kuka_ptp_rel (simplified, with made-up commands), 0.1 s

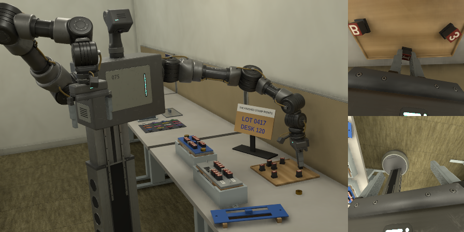R joints -29 140 48 121 -70 39 161, 420 -319 429, 0 0 -100, 0 -100 0, 110. L joints 76 56 -106 54 -59 4 145, 527 632 33, 7 10 -99, -80 60 0, 18. Torso joints 836. Base. Camera 1559 -852 750, -77 58 -26, 61 79 -6

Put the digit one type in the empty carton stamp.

R: PTP_REL {A1 0.05, A2 -0.08, A3 -0.01, A4 0.07, A5 -0.02, A6 -0.01, A7 -0.01}
L: PTP_REL {A1 1.02, A2 0.72, A3 0.29, A4 1.31, A5 -1.11, A6 -0.57, A7 0.23}
L: GRIP(10.4)
